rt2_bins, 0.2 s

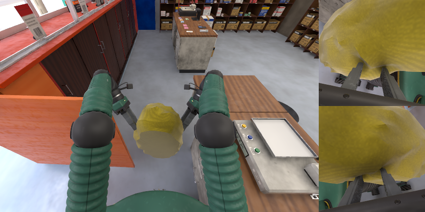R 454 -108 988, -45 50 -74, 85 -1 -52, 41. L 460 116 987, -42 -50 -76, -86 -4 50, 42. Base. Head 0 47. Camera 115 0 1497, 68 0 -73, 0 -100 0

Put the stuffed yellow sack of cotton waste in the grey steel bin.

0 128 133 129 128 128 128 164 127 124 129 128 128 128 164 128 128 128 128 128
